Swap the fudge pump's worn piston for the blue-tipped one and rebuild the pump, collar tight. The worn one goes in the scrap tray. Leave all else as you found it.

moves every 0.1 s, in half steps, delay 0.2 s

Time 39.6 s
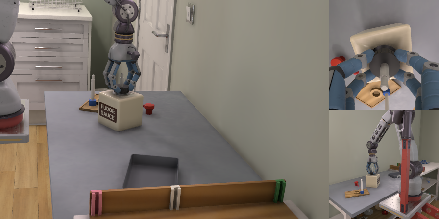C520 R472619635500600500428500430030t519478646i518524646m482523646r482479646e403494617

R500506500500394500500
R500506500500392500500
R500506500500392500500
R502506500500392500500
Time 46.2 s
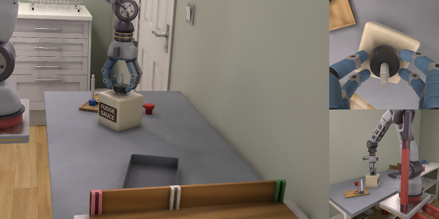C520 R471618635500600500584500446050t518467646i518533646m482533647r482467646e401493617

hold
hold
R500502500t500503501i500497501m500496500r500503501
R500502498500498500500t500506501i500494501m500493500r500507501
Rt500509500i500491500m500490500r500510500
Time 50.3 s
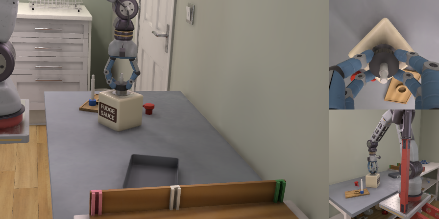C520 R471616635500600500400500493030t519477646i518524646m482522646r482478646e400493617

Ri501480493m501482493r501519493
R500498500t499512496i501482494m501483494r501517494
R500486500t499510497i501485496m501486496r501515496
R500470500t499509497i502487496m502488496r502513496
R500452500t499508498i502488497m502489497r502512497
R500440500t499507498i502489497m502490497r502511497
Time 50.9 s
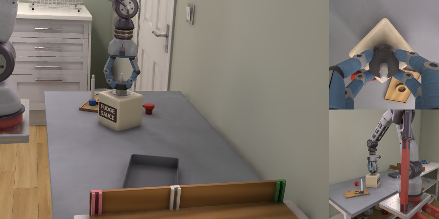C520 R471614635500600500400500493031t519477646i518524646m482522646r482477646e398493616

R504440494500504500500i502490497m502491497r502510497
R511456485500512500500t499507498i502490497m502492498r502510497
R522488468500522500500i502490497m502492498r502509497
R532518452500532500500t499506498i502490497m502492498r502509497
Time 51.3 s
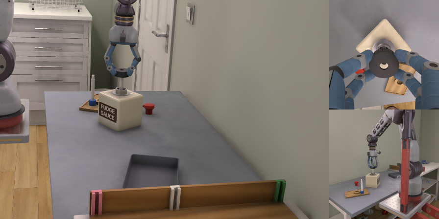C520 R472601633500600500400500497032t519476646i518525646m482523646r482477646e392491614

R536536447500538500500i502490497m502491497r502508497
R534540446500538500500i502491498m502492498r502508498
R534542448500538500500i502491498m502492498r502508498
R534542450500538500500i502491498m502492498r502509498
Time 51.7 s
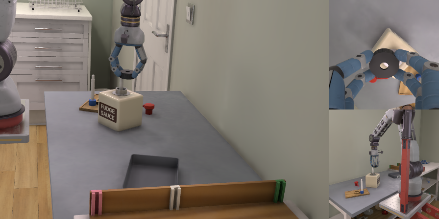C520 R478606624500600500402500519032t518476646i518525646m482523646r482477646e400493613

R534546450498538500500i502491498m502492498r502509498
R534548452498536498500i502491498m502492498r502508498
R529552456498536498500i502491498m502492498r502508498
R525556460500538500500i502490497m502491497r502509497
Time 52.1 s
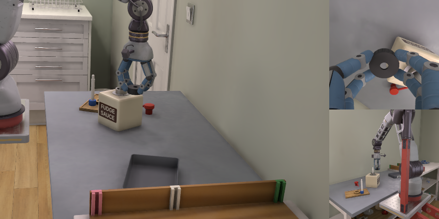C520 R486616613500600500411499545033t518476646i518525646m482523646r482477646e412496611

R523560466500538500500i502491498m502492498r502508498
R520564469500538500500i502491498m502492498r502508498
R516568475500538500500i502490497m502491497r502509497
R513568481500536500500i502491498m502492498r502508498
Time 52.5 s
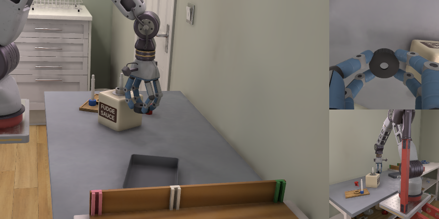C520 R491628605500600500427500568033t518476646i518525646m482523646r482477646e423502608

R509560489498532500500i502490497m502491497r502509497
R504550494498526498500i502491497m502492498r502508498
R500538498500516498500i502491497m502492498r502508498
R500528500500508500500i502491498m502492498r502508498
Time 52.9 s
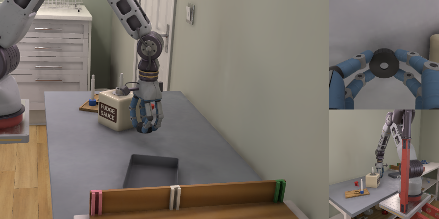C520 R494643602500600500448500586033t518476646i518525646m482523646r482477646e433507606

R500522500i502491498m502492498r502508498
R500516500i502491498m502492498r502508498
R498510500i502491498m502492498r502508498
Ri502491498m502492498r502508498
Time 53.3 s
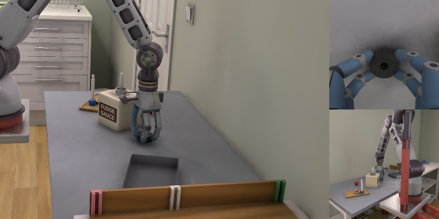C520 R494648602500600500451500587033t518476646i518525646m482523646r482477646e437510605

Rt500507498i502489497m502490497r502509497
Rt500508498i502488497m502489497r502511497
Rt500506499i501490498m501491498r501509498
Rt500502499i501497499m501497499r501503499
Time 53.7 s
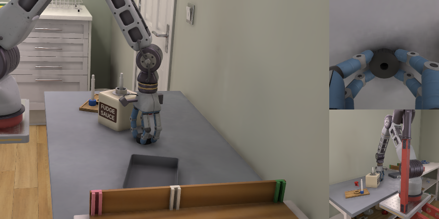C520 R494648602500600500451500587032t519476646i518525646m482523646r482477646e437510605

R500500500t499500500i500501500m500501500r500499500
Rt499499500
Ri500501500m500501500r500499500
Rt500499500i500501500m500501500r500499500
Rt500497500i500503500m500503500r500497500
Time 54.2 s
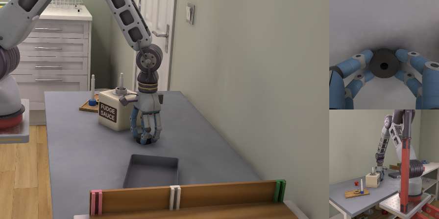C520 R494648602500600500451500587036t518475646i518526646m482525647r482475646e437510605

Rt500492500i500507500m500509500r500492500
R500498500t500492500r500492500
R500486500t500496500i500504500m500505500
R500472500
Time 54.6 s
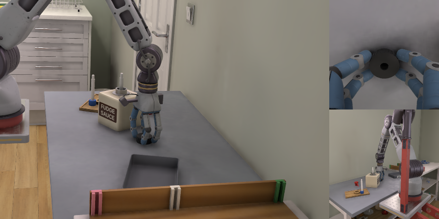C520 R494648602500600500451500587048t518468646i518532646m482532647r482469646e437510605

R500456502498506504500
R500448502495512510500
R500442506493518516500
R499442512493524520500
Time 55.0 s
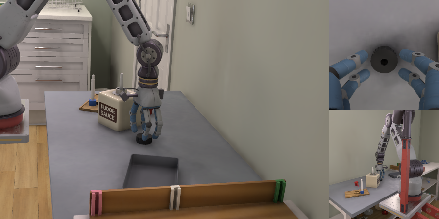C520 R493641602498600499454500589050t518467646i518533646m482533647r482467646e432507606

R497442518492526523500
R494444522492528525500
R490448529494528526500
R487454535496528524500
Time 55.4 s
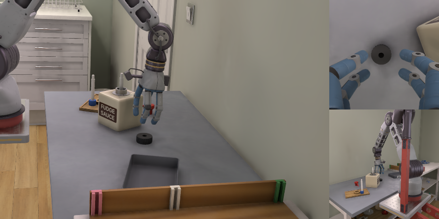C520 R492629604483598495470500595050t518467646i518533646m482533647r482467646e431506609

R485460541496526524500
R483464543498526526500
R481470547500528526500
R480474551500528526500
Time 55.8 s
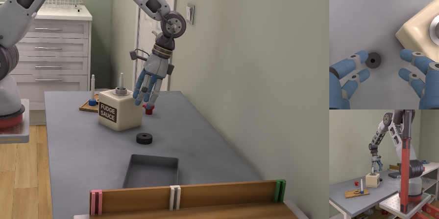C520 R488618613462593497493500600050t518467646i518533646m482533647r482467646e433507612

R480478553502526524500
R480480551502526524500
R478482549504526524500
R483484545504524522500
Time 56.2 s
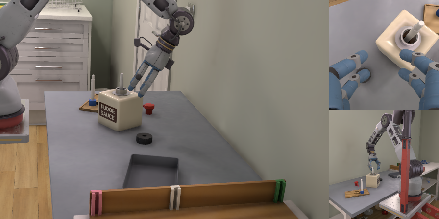C520 R484613623449586505510500599050t518467646i518533646m482533647r482467646e436509614

R488486531505518516500
R491492519503512510500
R495496510
hold
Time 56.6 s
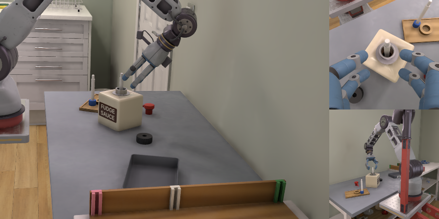C520 R480610632438577516526500597050t518467646i518533646m482533647r482466646e438511615

hold
hold
R492512501t500503500i500497500m500497500r500503500
R484524503t500507500i500493500m500493500r500507500
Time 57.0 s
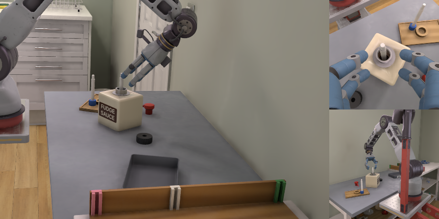C520 R480609633438577517527500596050t518467646i518533646m482533647r482466646e439511615

R482530503t500509500i500490500m500490500r500510500
R484526503t500510500i500489500m500489500r500511500
R488516503t500511500i500489500m500488500r500511500
Rt500511500i500489500m500488500r500511500
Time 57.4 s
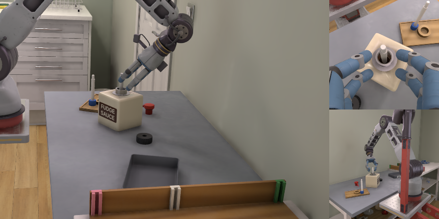C520 R476615633438577517527500596028t518478646i518522646m482522647r482477647e439511615

Rt500502499i500496499m500496499r500504499
Rt500508497i500487495m500487495r500513495
Rt500502500i500498500m500498500r500502500
Ri500502501r500501501
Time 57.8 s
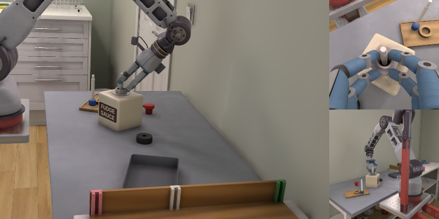C520 R476615633438577517527500596012t518486645i518513645m482513645r482486645e438511616

Rt500501500i500496499m500498500r500501500
Rt500509496i500485494m500487494r500513494
Rt500515493i500477489m500478488r500521489
Rt500514493m500483490
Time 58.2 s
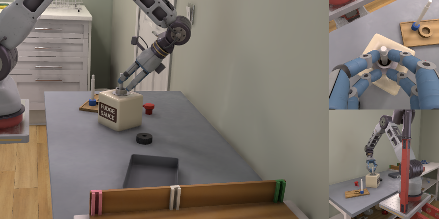C520 R476615633438577517527500596008t518487646i518512645m482507644r482492644e438511616

Rt500516492i500478489m500483491r500517491
Rr500517492
Rt500516493
R500490500
R500480500
R500462500
R500448500
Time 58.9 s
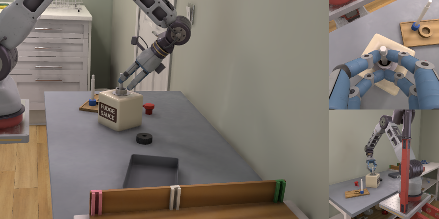C520 R476614633438577517527500596006t518489645i518511645m482505643r482495643e438510616

R502438500
R502436498
R500444498
R500458500i500476488m500482490r500518491
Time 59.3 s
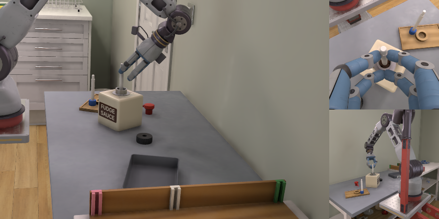C520 R476604633439577517527500596006t518489646i518511645m482505643r482495643e432507615

R502478500
hold
R498504500
hold
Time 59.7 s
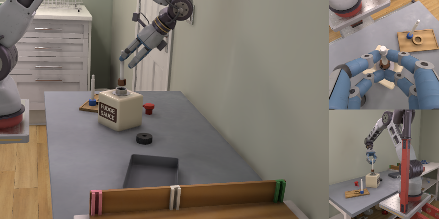C520 R476596633438577517527500596006t518489646i518511645m482505643r482495643e430505615

hold
R502494494500504498500t501515493i500478490m500483492r500516492
R503488482499510492500t501513495i500481492m500486494r500513494
R507492460495516486500t500511495i500483492m500488494r500511495
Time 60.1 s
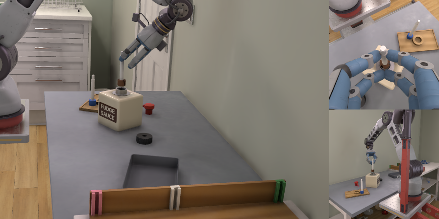C520 R476597633438577517527500596006t518489646i518511645m482505643r482495643e430505615

R512502441492520479500t500510495i500485493m500489495r500510495
R515512429490524477500t500510496i500486494m500490496r500509496
R513516427488526475500t500509496i500487494m500491496r500508496
R513520427486526475500
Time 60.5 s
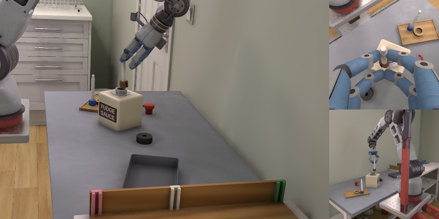C520 R478596624450584521539500592006t518488646i518511646m482505644r482494644e423501609

R513522427486526475500i500488495m500492496r500507497
R515524427484526477500
R515526427484526479500t500509496
R515528429482526479500r500507497
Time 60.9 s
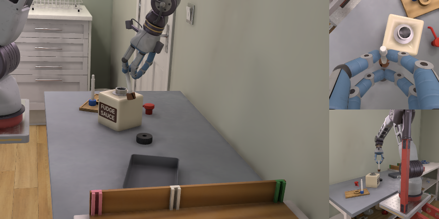C520 R482601608470593520556500583007t518488646i518511646m482506644r482494644e416498605

R513528431480526478500
R513528431479526480500m500493497
R515528431479528480500
R515530431477528482500
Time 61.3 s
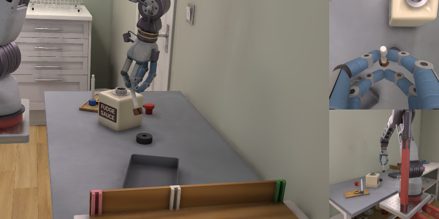C520 R486607593489599511571500570007t518488646i518511646m482506644r482494644e413497602

R513530431477526484500
R515530433475526484500
R515530433475526484500
R517530433475526486500
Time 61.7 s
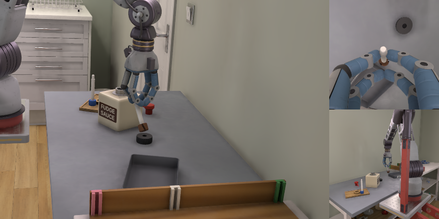C520 R490615575503600494585500552007t518488646i518511646m482506644r482494644e413498600

R517532431475526488500
R515532431473526490500
R515530431473526492500
R517530433473528492500
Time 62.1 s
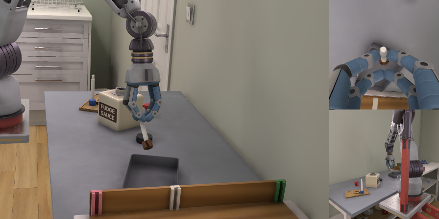C520 R493621562509597478593500537007t518488646i518511646m482506644r482494644e418500597

R519530433473528492500
R517530435472526494500
R515528439474524498500
R514520453480518499500
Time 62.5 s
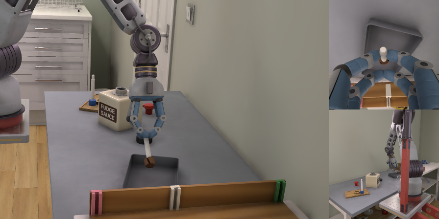C520 R497627547508590458598499518007t518488646i518511646m482506644r482494644e428505593

R508514471486510499500
R503506486492504499500t500507497i500490496m500495498r500504498
R502502496496502500500t500504499i500494498m500499500r500501500
Rt500503499i500496498m500500499r500499500
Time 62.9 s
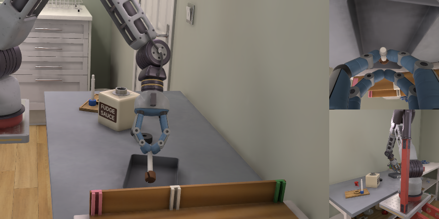C520 R499631538504584446600500507007t518488646i518511646m482506644r482494644e434510591

Rm500499500
R498502498t500505498i500495498r500501499
R499508490i500497499m500497499r500503499
R501516482t500503499i500496499m500496498r500504499
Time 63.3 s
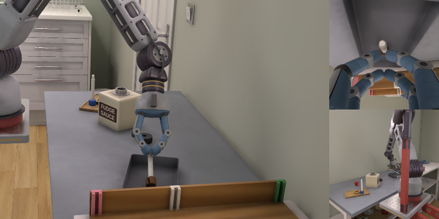C520 R499631538504584446600500507001t518490645i518508644m482507645r482492644e434510591

R501522480t500499502i500502503m500501502r500498503
R501526486t500501502i500500503m500499502r500500502
R500528494t500502501i500499501r500502501
R500526502t500505500i500496500m500497500r500505500
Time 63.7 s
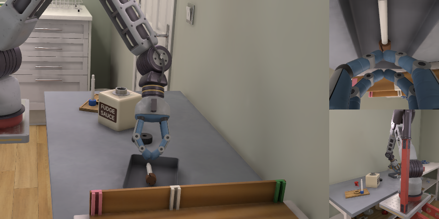C520 R499635534504584446600500507000t518491646i518507646m482507646r482491646e437512589

R500524504t500504499i500494498m500495498r500506498
R500514504t500507497i500489495m500489495r500511495
Rt500504498i500493497m500493497r500506497
hold
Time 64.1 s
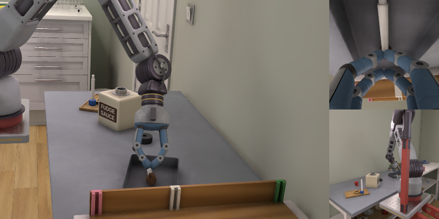C520 R499640534504584446600500507000t518494647i518506647m482506647r482494647e439515588

hold
R498486504502498500500t500501498i500496498m500496498r500503498
R495472514504494500500t500491500i500508500m500508500r500492500
R485458539506490500500t500478500i500522500m500522500r500479500
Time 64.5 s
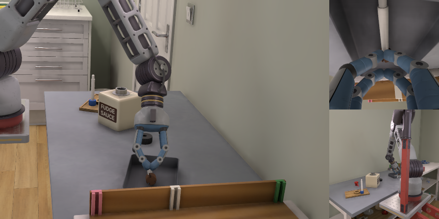C520 R499639535504584446600500507000t518493647i518506647m482506647r482493647e439514588

R475454562508486501500t500475500i500527500m500527500r500475500
R468452582510484501500
R465460590512484503500t500493500i500510500m500510500
R463466596512484503500
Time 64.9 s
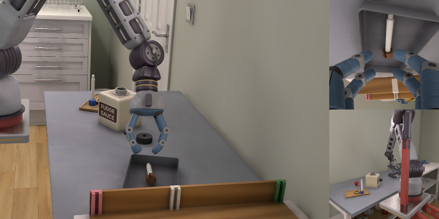C520 R495630547509587451599499517045t518468646i518530647m482530647r482470646e428505595

R463470596512482503500
R463472598512482505500
R463476598514482505500
R463478598514484505500
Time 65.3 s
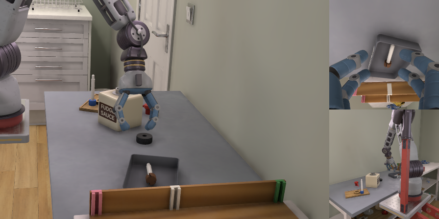C520 R487623568512591459596500529050t518467647i518533647m482533647r482467646e414497604

R463478598512484505500
R463480600512482505500
R463480600512482505500
R463482600512482507500
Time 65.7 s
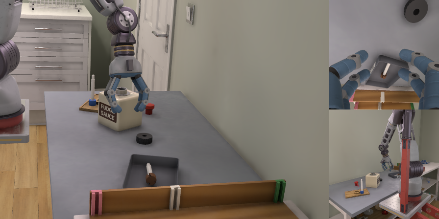C520 R478618589514594469591500541050t518467647i518533647m482533647r482467646e401493610

R463484600512482507500
R463484600512484507500
R462484602512484507500
R464484602512482507500
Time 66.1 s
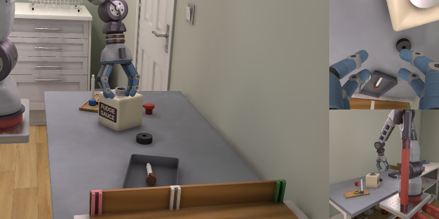C520 R470614610514596477585500552050t518467647i518533647m482533647r482467646e391491613

R464486602511482509500
R462488602511482509500
R464490602511482509500
R464490602511484509500
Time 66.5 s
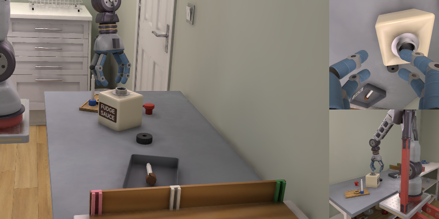C520 R461611635511599487577500564050t518467647i518533647m482533647r482467646e385491614

R464492602511484509500
R462496602509482509500
R464502602509482509500
R467514598509484509500
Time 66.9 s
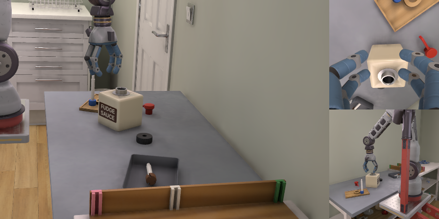C520 R453610653507600494569500572050t518467647i518533647m482533647r482467646e385491617

R470524586507486509500
R482528559505488508500
R492528529506492506500
R497518510
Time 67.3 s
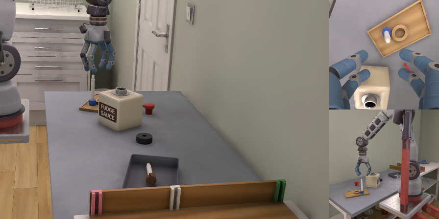C520 R447614671501600498561500579050t518467647i518533647m482533647r482467646e390492623

hold
hold
hold
R500510500t500504500i500496500m500496500r500503500
R500522500t500507500i500493500m500493500r500507500
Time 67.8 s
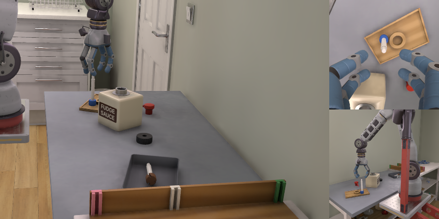C520 R446616672500600500560500580050t518467647i518533647m482533647r482467646e392492624

R500536500t500510500i500490500m500490500r500510500
R502542500t500511500i500489500m500489500r500511500
R500538500t500511500i500489500m500489500r500511500
R500528500i500489500m500489500r500511500
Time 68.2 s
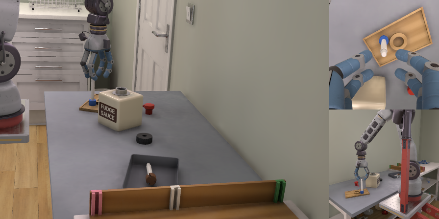C520 R446623672500600500560500580030t518477647i518523647m482523647r482476646e396493628

R500514500t500505500i500494500m500494500r500505500
Rt500504500i500495500m500496500r500505500
R500500500t500504499i500496498m500495498r500504499
Rt500508497i500489495m500489495r500511496
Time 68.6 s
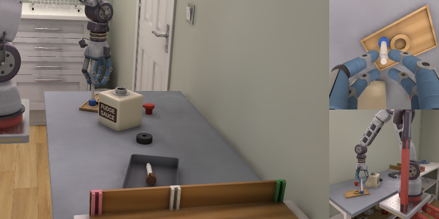C520 R446627672500600500560500580011t518486647i518514647m482513647r482486646e398494630

Rt500512495i500483492m500483492r500516493
Ri500484493m500487494
Rt500511495i500484493m500490496
R500500500500498500500t500512494i500482492m500489495r500511495
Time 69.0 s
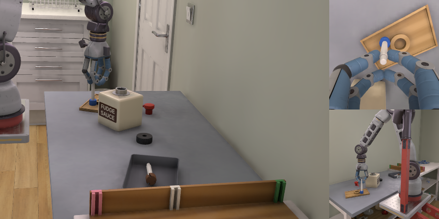C520 R446627672500600500560500580007t518488646i518512646m482505643r482493644e398494630

Rt500513494i500481492m500488495r500512494
hold
R500498500
R500492500500502500500m500488494
